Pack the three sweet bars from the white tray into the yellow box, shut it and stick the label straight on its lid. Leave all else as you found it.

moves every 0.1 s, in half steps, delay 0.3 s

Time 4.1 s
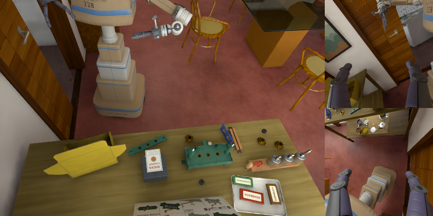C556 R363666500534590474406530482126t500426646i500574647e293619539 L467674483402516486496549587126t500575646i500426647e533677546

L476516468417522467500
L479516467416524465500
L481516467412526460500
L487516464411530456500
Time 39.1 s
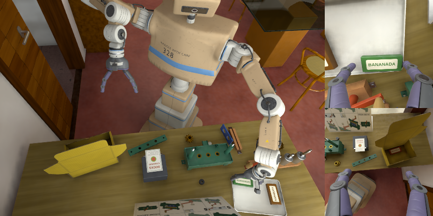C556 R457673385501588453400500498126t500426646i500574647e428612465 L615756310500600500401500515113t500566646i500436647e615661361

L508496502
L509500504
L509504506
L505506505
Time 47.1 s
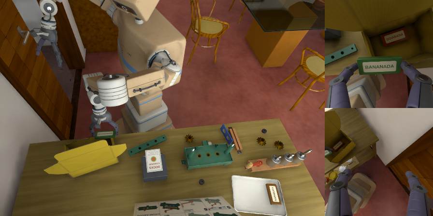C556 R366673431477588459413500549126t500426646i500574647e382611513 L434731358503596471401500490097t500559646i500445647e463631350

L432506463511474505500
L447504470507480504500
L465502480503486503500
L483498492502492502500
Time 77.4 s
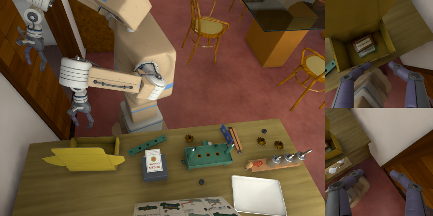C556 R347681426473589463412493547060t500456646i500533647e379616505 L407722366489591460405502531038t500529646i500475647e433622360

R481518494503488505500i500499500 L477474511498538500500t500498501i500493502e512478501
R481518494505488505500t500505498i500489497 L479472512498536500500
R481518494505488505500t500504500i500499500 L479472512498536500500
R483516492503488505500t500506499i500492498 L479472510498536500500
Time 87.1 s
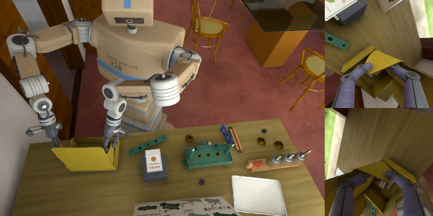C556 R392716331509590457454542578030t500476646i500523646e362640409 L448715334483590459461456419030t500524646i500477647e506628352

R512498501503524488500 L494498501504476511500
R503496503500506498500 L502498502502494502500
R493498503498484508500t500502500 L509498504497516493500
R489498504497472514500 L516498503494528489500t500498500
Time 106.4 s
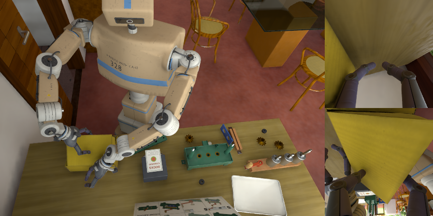C556 R419730344542590508495494600070t500461646i500547647e387651395 L418752306437569464527475407014t500516646i500485647e509677348

R501522515478500499500i500496500
R501520515480500500500t500496500i500497500
R501514513484500499500 Li500499501
hold
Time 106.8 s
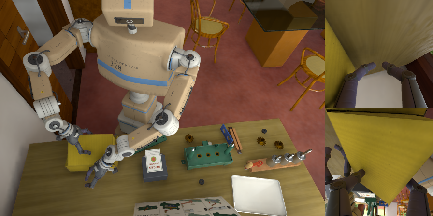C556 R418735345542590495494509599073t500459646i500549647e374654399 L418752305437569464527475407013t500516646i500485646e509677348

Rt500501500i500490500
Rt500503500i500486499
Ri500486500 Li500499500
Ri500489500
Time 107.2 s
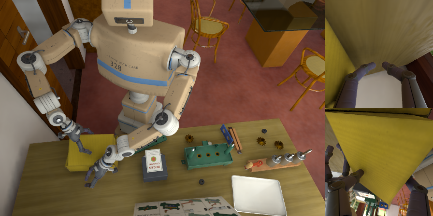C556 R418737347543589486495518598077t500456646i500550647e365658404 L418752305437569464527475407014t500516646i500485647e509677348

Ri500492500
Rt500501501i500495500
Ri500497500
R499500504504500501500t500500499i500499500
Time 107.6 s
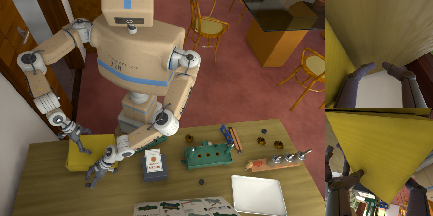C556 R418737347543589486495518598073t500457645i500546647e365658404 L418752305437569464527475407014t500516646i500485647e509677348

R499500506t500498500i500501500
R500500508506500501500t500496500i500502500
R500500510506502501500t500490500i500505500
R500502510508500502500t500484500i500512500
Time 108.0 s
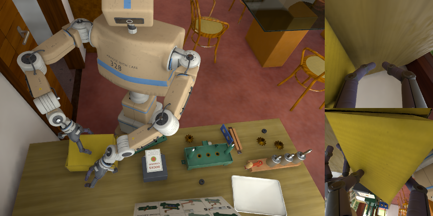C556 R418737347543589486495518598077t500456645i500550647e365658404 L418752305437569464527475407014t500516646i500485647e509677348

R500500510510500500500t500483500i500512500
R500496510516500501500t500484499i500505500
R500492510520500502500t500492499i500498500 L502494498
R502494511514500501500t500498500 L503488488
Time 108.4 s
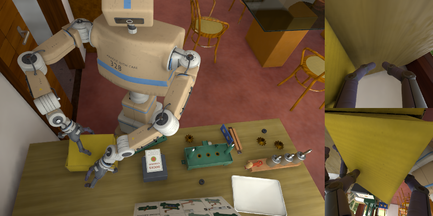C556 R418738348542590489495514599093t500447645i500556647e365658404 L418753305437569464527475407014t500516646i500485647e509677348

R501500513508500500500t500503501 L504476480
R501506513506500499500t500506501 L509458475i500501500
R501508513506500501500t500509502 L517442477
R501512513506500501500t500511502 L524432483
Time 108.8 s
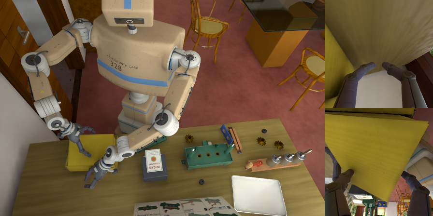C556 R418737350542591500495503600112t500432645i500560647e371656401 L418751304437569464527475407015t500516646i500484647e509676347

R500508510512500501500t500512502 L523432491
R500500510524500501500t500514503 L517446496
R501484504528500502500t500514502 L511466498
R502472498520500502500t500515503
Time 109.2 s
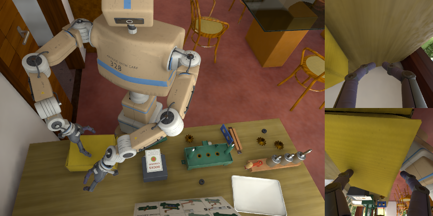C556 R418738351542591502495500600112t500431644i500560647e371656400 L422739299437569463527475407014t500516646i500485647e513669344

R505462489508500502500t500514502 L502494502
R504462474490500500500t500501500
R503476466478500499500t500494499
R501496466474500498500t500492499
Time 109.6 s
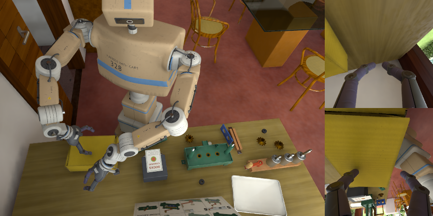C556 R418735350542590515495486599098t500446647i500560647e385654395 L423734298437569463527475407014t500516646i500485647e516665343

R500512473474500498500
R501524486478500499500
R501530496484502500500
R500526502488502499500
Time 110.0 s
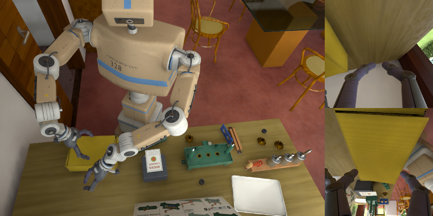C556 R419731342542591503494499600102t500442646i500560647e385652395 L423734298437569463527475407014t500516646i500485647e517665342

R500520502490500500500
R502516502
R502510502
Ri500497501
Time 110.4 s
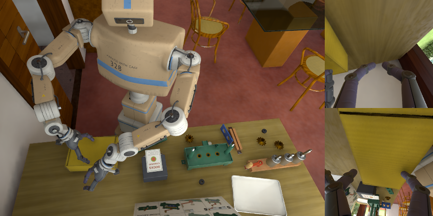C556 R418737339542590491495512599105t500440646i500562646e377657398 L423734298437569463527475407014t500516646i500485647e517665342

R501500504498500500500i500496501
R501492504
R502486502i500496501
R502486502i500498500
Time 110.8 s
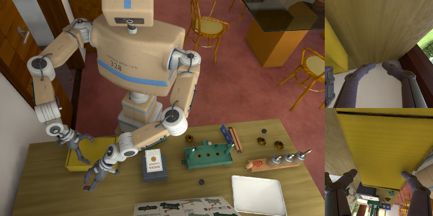C556 R419739339542590491495513599106t500439646i500562646e376658398 L423734298437569463527475407014t500516646i500485647e516665343

Ri500501500
hold
hold
hold
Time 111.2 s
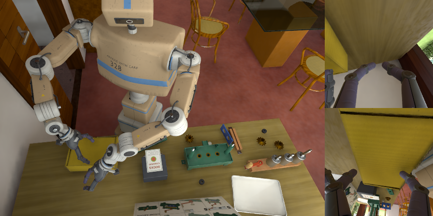C556 R419737339542590490495514599102t500439646i500558647e375657399 L423734298437569463527475407014t500516646i500485647e516665342

hold
R499496506
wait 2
R501498504
hold
Rt500504500i500497500
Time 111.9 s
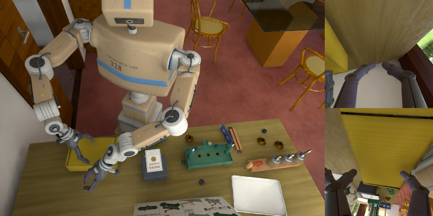C556 R418737339542590490495514599104t500439646i500560647e374657399 L423734298437569463527475407014t500516646i500485647e517665342

R501486504t500512500i500489500 L503494505
R501472504498502502500t500512500i500489500 L507490506502500500500
R502466509490506506500i500489500 L511486505504500499500
R503468515481508510500t500504500i500489500e457498519 L513484505504502499500
R502472517477512513500t500503500i500488500 L517480508506502499500
R502478517474514515500t500505500i500488500 L521474509509502498500e511478496
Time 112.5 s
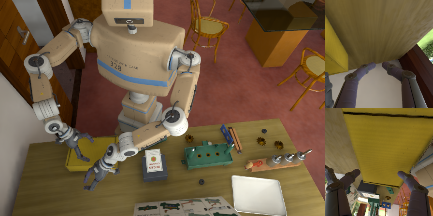C556 R418735339542590489495515599085t500449646i500551647e373656399 L424733299437569464527476407014t500516646i500485647e517664342

R505482515472514514500t500508500i500488500 L525468508509502498500e515470497
R504486517472514514500t500508500i500488500 L528466510511504498500
R504490517472514514500t500511500i500488500 L531466509511504498500
R503492515472514514500t500512500i500488500 L528468510511504496500
